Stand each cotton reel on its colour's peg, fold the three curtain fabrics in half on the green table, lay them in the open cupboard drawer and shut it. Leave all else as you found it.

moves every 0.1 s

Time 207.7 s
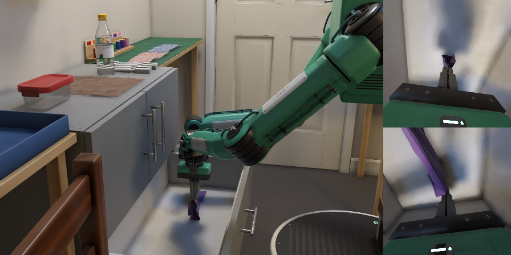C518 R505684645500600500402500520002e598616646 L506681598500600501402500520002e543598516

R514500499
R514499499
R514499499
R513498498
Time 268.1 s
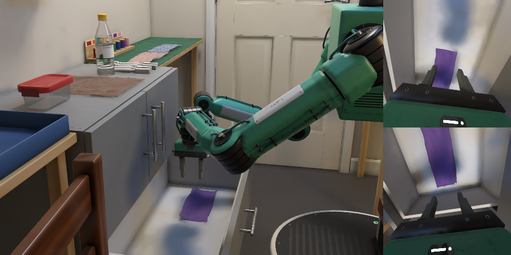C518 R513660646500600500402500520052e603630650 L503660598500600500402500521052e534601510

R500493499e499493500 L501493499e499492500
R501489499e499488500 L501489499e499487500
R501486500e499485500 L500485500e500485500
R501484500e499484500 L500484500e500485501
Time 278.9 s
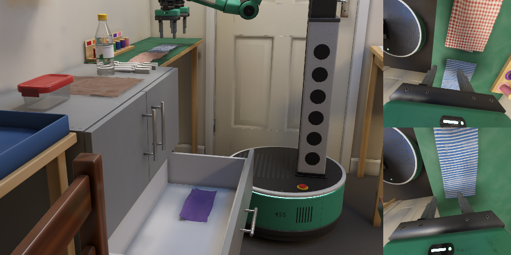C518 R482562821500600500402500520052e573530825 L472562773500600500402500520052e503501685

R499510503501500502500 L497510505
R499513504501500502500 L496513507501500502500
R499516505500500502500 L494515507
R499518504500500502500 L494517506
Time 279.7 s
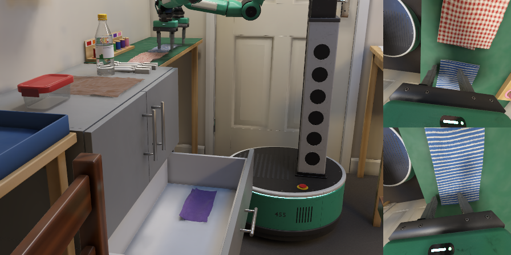C518 R481575824497600500402497520052e576531825 L469575777497600500402497520052e507503692

R501506499 L501507499
L501503499
R501500499
hold
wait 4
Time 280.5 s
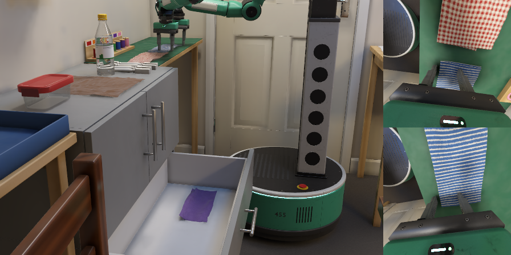C518 R481577824497600500402497520052e576531824 L469577778497600500402497520052e507504693

R500500499 L500501499
R500501499 L500502499
R501502499 L501502500
R501502500 L501501500
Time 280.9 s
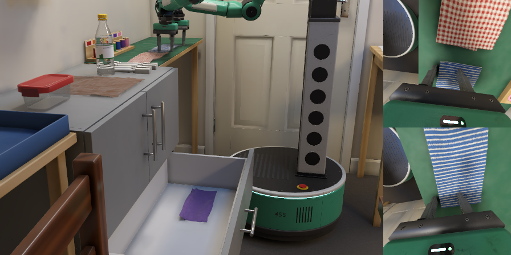C518 R481578824497600500402497520052e576532824 L469578778497600500402497520052e507504693

R501502500 L501501499
R501501499 L501502499
R501501499
R500502499 L501503499
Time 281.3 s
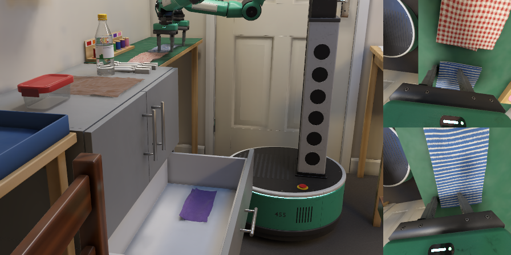C518 R481578824497600500402497520052e576531824 L468578778497600501402497520052e507504693

L501502499
R500502499500500500493 L500502499500500500494
R499502499
R498501500501500501496 L498502499500500501494
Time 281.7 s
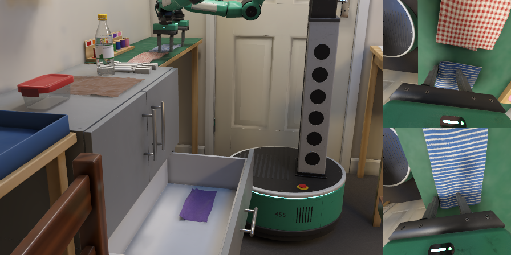C518 R481578824497600500402497520042e575531824 L468578778497600501402497521042e507504694

R497501500 L498502500
R497501500500500501494 L497502500500499500494
hold
R497501500500500500496 L497501499500500500497
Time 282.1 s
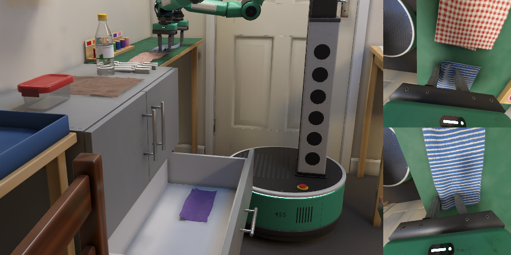C518 R480578824497600500402497520033e575531824 L467578778497600501402496520033e507504694

R496501501 L497501499
R497501500500501501496 L498501499500500500496
R498501500 L498501500
R499501500500500500496 L498501500500500500496
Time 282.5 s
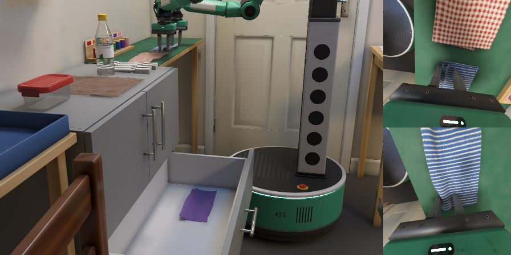C518 R478578825496600500402496520024e574531824 L466578778497600501402497520025e507504695

R498501500 L497501500
R498502500500500500496 L497501500500500500495
R498502501 L497501499
R499501501501500500497 L497501499500500500496
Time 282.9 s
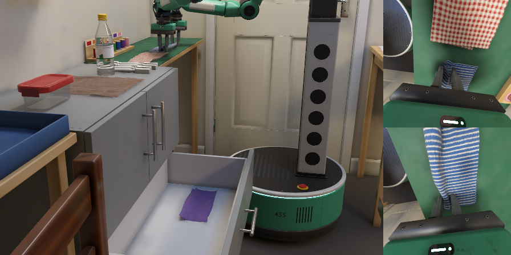C518 R477578825496600500402496520016e573530824 L466578778497600501402497520017e507503695

R498501501 L496501499
R498501501500500499496 L497501499500500501495
R498501501 L496501499
R497502501500500500494 L496501499499500500494
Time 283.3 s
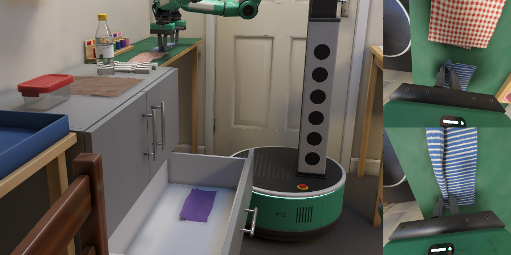C518 R477578825497600500402497520010e572530824 L465578779497600501402497520004e507503696

R495501501500500500494 L494501500499500500494
R496501502501500500495 L494501500
R498501501501500501495
hold
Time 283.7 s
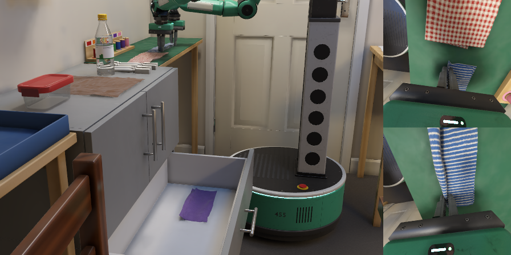C518 R475578825496600501402496520008e571529824 L463578779497600500402497521004e507502698

hold
hold
R500502501 L499502498
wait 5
R499499501 L499499499
R498495501500500499500 L498495499
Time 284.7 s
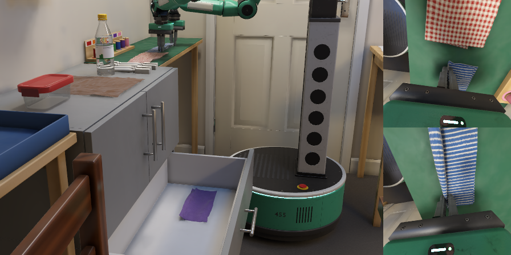C518 R475578825496600501402496520007e571530824 L463578779497600500402497521003e507502698

R498490501 L497490499500499500500
R498485500500500499500 L498485499500499499500
R498481500500501499500 L498482499500500499500
R498478501500501498500 L498479499500500499500
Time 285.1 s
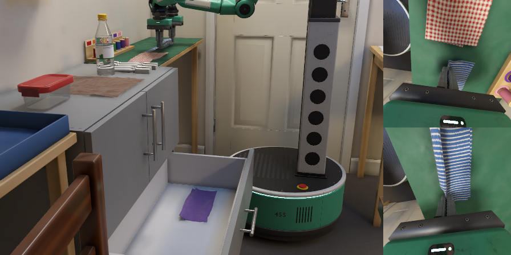C518 R474572825498600500402498521003e568528824 L461572779498600500402498520003e505500697

R498478501 L497478499
R498478500500500499500 L498479499500500499500
R499478500 L499479499
R501478500 L501478499
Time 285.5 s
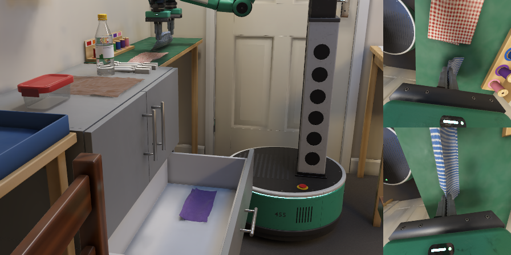C518 R473562826500600500402500521003e565527825 L460562779499600501402499520003e503498695

R502478499 L502478499
R502479499 L502479498
R502481499 L501481498
R502483499 L501484499
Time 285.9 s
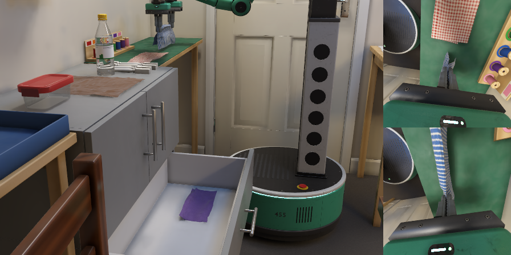C518 R473554826500600500402500521003e564526825 L461554779499600501402499520003e501495694

R501487500 L501488499
R501491500 L502491499
L502495499
hold
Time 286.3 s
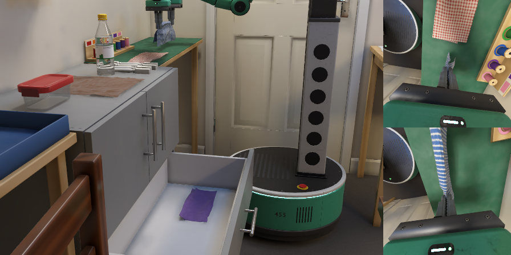C518 R473551826500600500402500521003e563525825 L461551779499600501402499520003e500494693

R501499499
hold
hold
hold
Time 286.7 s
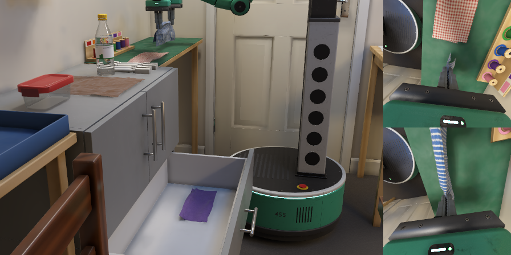C518 R473551826500600500402500521003e563525825 L461551779499600501402499520003e500494693

hold
hold
hold
hold
R504495496 L503495496
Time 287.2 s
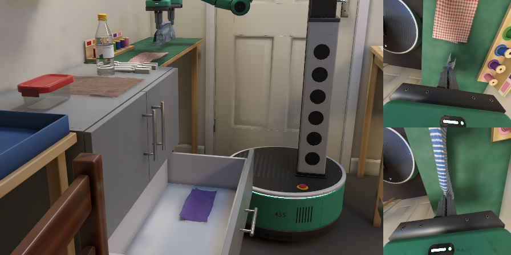C518 R473551825500600500402500521003e563525825 L461551779499600500402499520003e500494693

R507491493e501500502 L507491492
R511487488e502501501 L511487487
R512485484e503499506 L512485483
R510485475e501494517 L510485475
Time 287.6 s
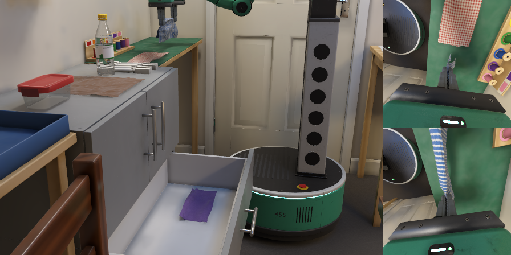C518 R478546820500600500402500521003e564526827 L466546773499600501402499520003e499495687

R508487469e497491521 L508488468
R504492464e493493510 L504492464
R500497462e489496498 L500496462
R498498461e488497491 L498498461499500499500e499497467
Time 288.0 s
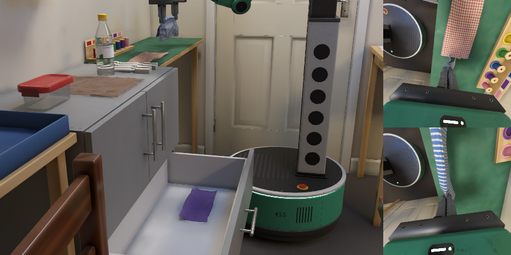C518 R479543805500600501402500520003e563523831 L467543758499600501402499520003e500496672

R498497462e487497487 L498498461
R498497462e487497485 L498497462
R498498462e487498484 L499498462
R498498462e487498483 L499497463
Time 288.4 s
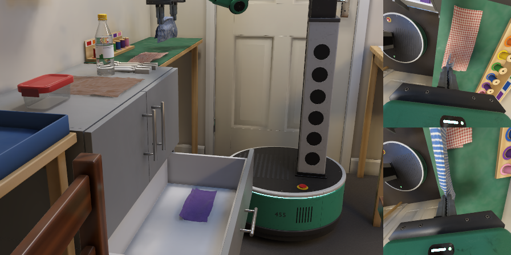C518 R478542788500600500402500520003e558523825 L466542742500600500402500520003e501494657

R498498462e487498481 L499498463
R498498462e487497479 L498498462
R498498463e488497478 L498498463
R499498467e490498479 L499497468
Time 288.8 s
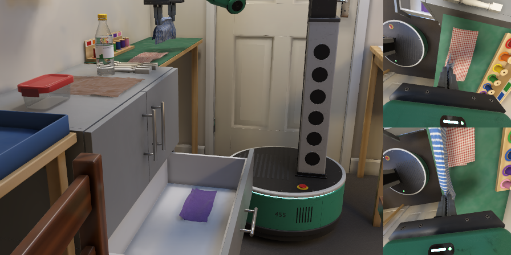C518 R478542772500600500402500520003e554522816 L466542726500600500402500520003e505492643

R499498473e492498482 L500498473
R500498480 L500498480
R500499487 L500498486
R501500494 L501499493
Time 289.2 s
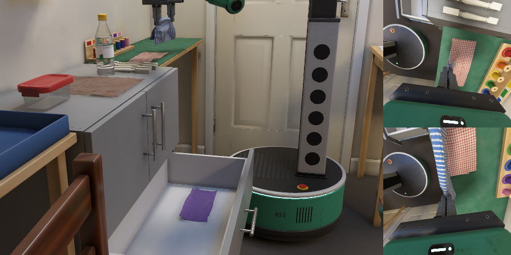C518 R477542764500600500402500521003e552522810 L465541717500600500402500520003e508491635

R501499499
L501499501
hold
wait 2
L501499502
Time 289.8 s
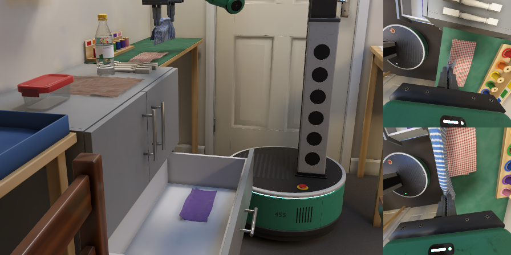C518 R477542764500600500402500520003e551522809 L465541717500600500402500520003e508490634

R502500502
hold
L502499501
hold
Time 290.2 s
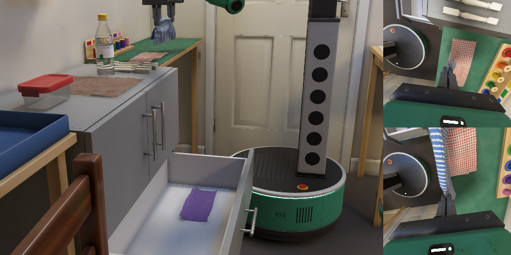C518 R478542764500600500402500520003e552522810 L465541718500600500402500520003e508491634

hold
hold
B495502500
B483506500
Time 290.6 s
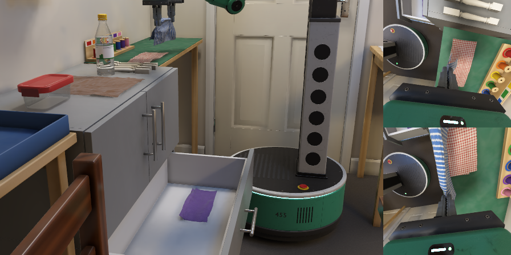C518 R478542764500600500402500520003e552522809 L466542717500600500402500520003e508491634

B470510500
B464511500
B469510500
B483506500
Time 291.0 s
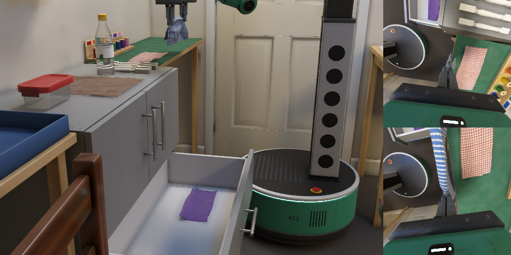C518 R493541755499600501402499520003e565522802 L481540709499600500402499520003e521491627

B493505500
B494510500
B488520500
B481530500
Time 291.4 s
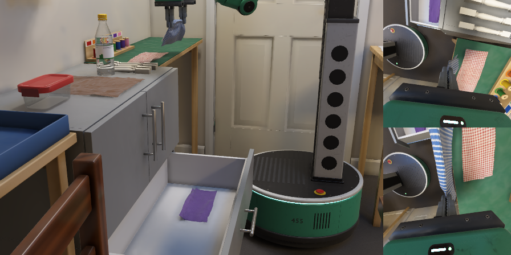C518 R492543751501600500402501521003e567522797 L480542705501600499402501520003e523491622

R508494493 B475538500
B470544500
B467549500
B465553500
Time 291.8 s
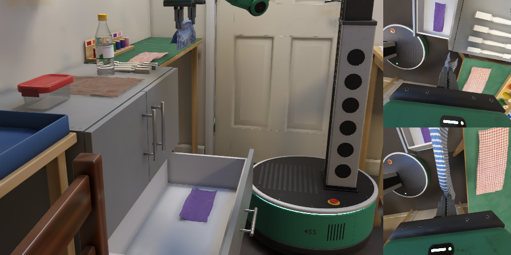C518 R503542728500600500402500520003e576522776 L491541681500600500402500520003e532491601

B464555500
B463555500
B464554500
B466551500
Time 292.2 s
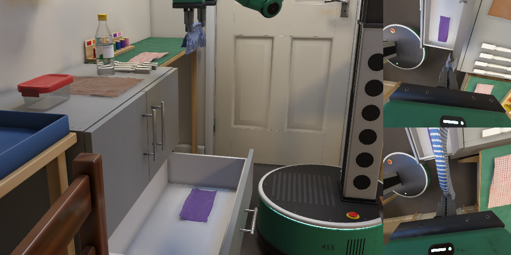C518 R514542701500600501402500521003e586522750 L501541654500600500402500520003e542491574

B469546500
B473540500
B478534500
B483526500
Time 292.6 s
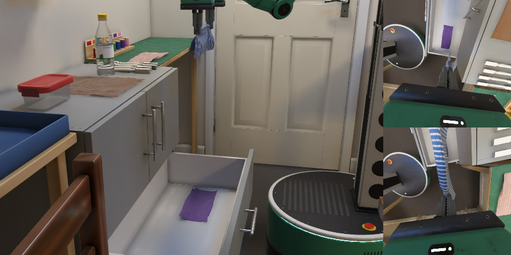C518 R521542682500600501402500521003e594522730 L509541636500600500402500520003e550491555

B489516500
B495507500
B499505500
B501509500
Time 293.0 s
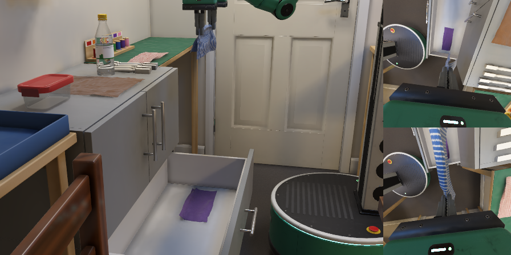C518 R522542679500600500402500521003e596522724 L510541633500600500402500520003e552491550

B501517500
B500526500
B499534500
B499540500
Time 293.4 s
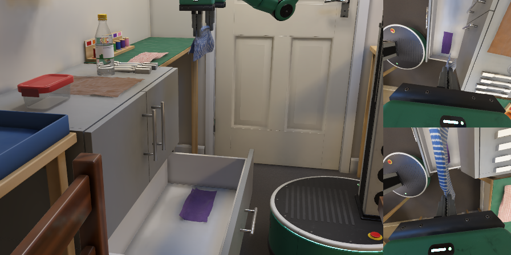C518 R520542667500600500402500520003e594522714 L507541620500600500402500520003e550491539

B499546500
B499552500
B499557500
B499561500
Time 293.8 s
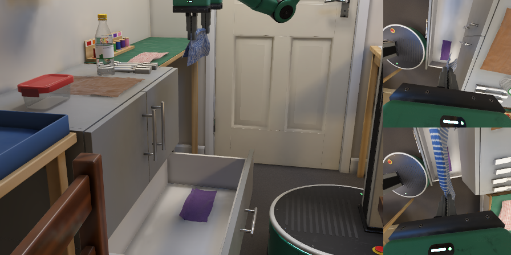C518 R515542644500600500402500521003e590522692 L503542598500600500402500520003e546491517

B499565500
B499568500
B499570500
B499571500
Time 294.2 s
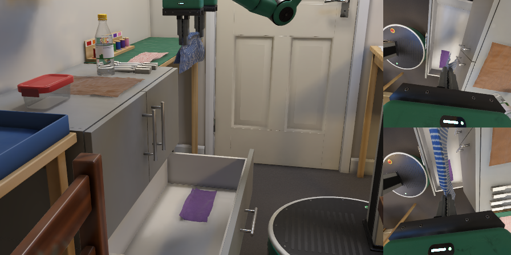C518 R509542615500600500402500521003e584522664 L497542568500600500402500520003e540491489

B499571500
B499571500
B499570500
B499567500
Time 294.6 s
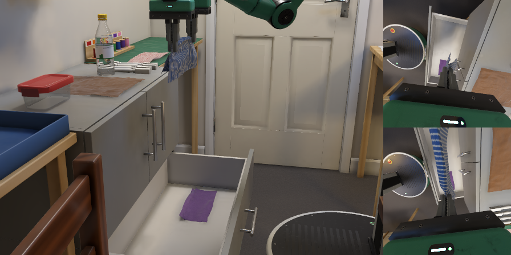C518 R504542584500600500402500521003e578522633 L491542538500600500402500520003e534491458

B499564500
B499560500
B500555500
B500550500
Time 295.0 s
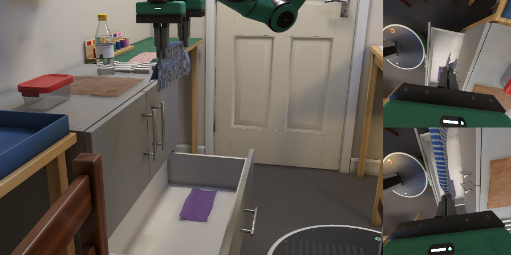C518 R499542559500600501402500521003e573522608 L486542513500600500402500520003e529491433

B499544500
B499538500
B500531500
B500524500
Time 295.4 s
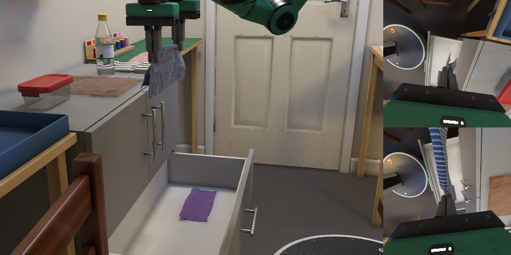C518 R496542544500600501402500521003e570522591 L484541498500600500402500520003e526491416

B500516500
B500508500
hold
hold
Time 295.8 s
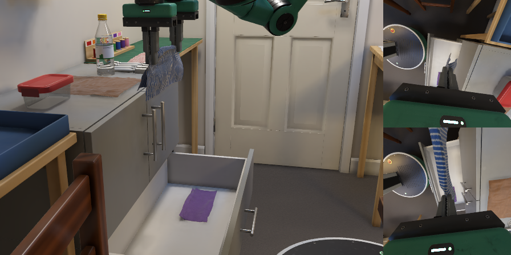C518 R495542541500600500402500521003e569522587 L483542495500600500402500520003e525491412

hold
hold
L501499499
hold
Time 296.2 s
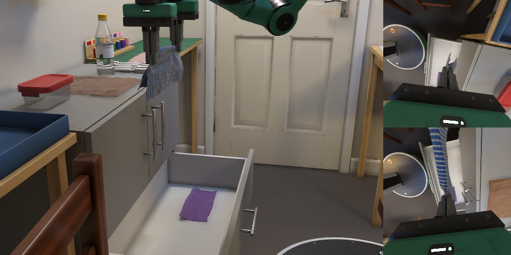C518 R495542541500600500402500521003e569522587 L483542495500600500402500520003e525491412

hold
hold
L501499501
hold
R502502502 L501502502
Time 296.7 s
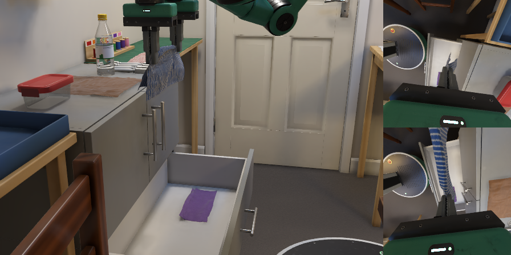C518 R495542541500600500402500521003e569522587 L483541495500600500402500520003e525491412

R502506504 L502506504
R502512507 L503512506
R503518510 L503517509
R503523512 L503523512
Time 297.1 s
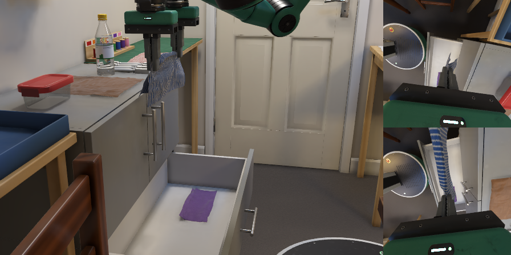C518 R495547544500600500402500521003e572523589 L483547498500600500402500520003e525493414

R504528514 L504528514
R504531516 L504531515
R504531516 L504531515
R504531515e510504511 L504531515
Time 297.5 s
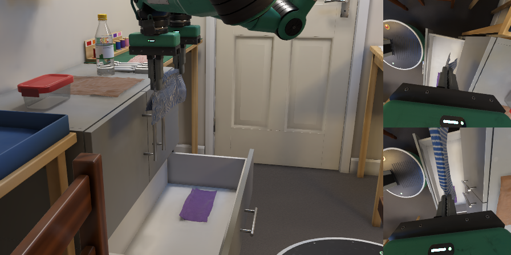C518 R496560550500600500402500520003e577526592 L484560504500600500402500520003e527499421

R504531515e509503511 L504531515
R504531515 L504531515
R504532516 L504531514
R504531515 L503531514
